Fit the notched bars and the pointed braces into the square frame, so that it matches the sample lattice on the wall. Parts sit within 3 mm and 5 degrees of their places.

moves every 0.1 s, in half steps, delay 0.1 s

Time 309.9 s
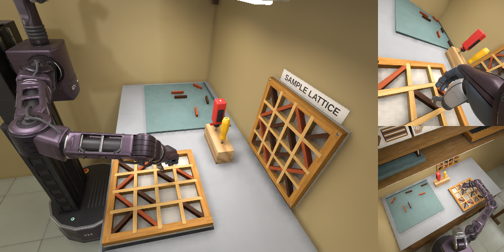C537 R490630363499600503557498582019t513524605i520555605m506555605r492534555l482532550e413580342

R499498502
hold
B500501505
B501502515
B502504526
B503506537
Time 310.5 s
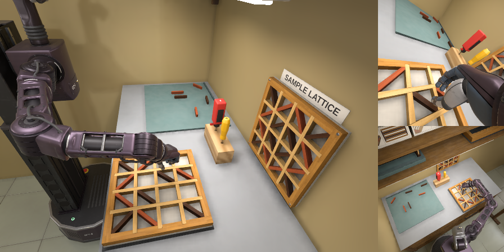C537 R491630366499600503556498583019t513524605i520555605m506555605r492534555l482532550e415580343

B503507547
B504508557
B504510564
B505511571
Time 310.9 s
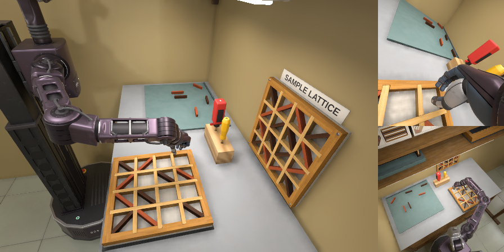C537 R500630387498600503545498589019t513524605i520555605m506555605r492534555l482532550e428580355

B505512577
B505513581
B505513583
B505513585
